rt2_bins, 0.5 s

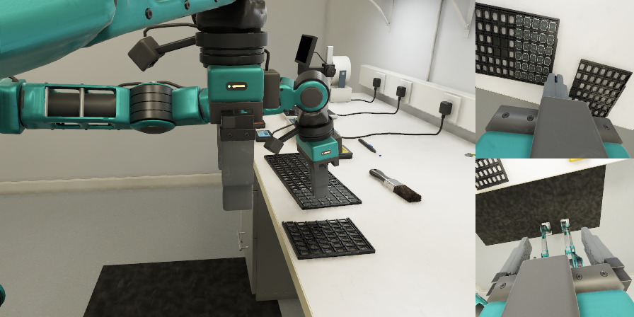R 475 -58 212, 0 0 -100, 0 -100 0, 94. L 672 225 50, 18 10 -98, 10 -99 -8, 3. Camera 447 -430 376, 8 93 -36, 100 -9 0

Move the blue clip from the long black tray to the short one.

0 128 128 128 128 128 128 0 110 62 127 117 146 123 246
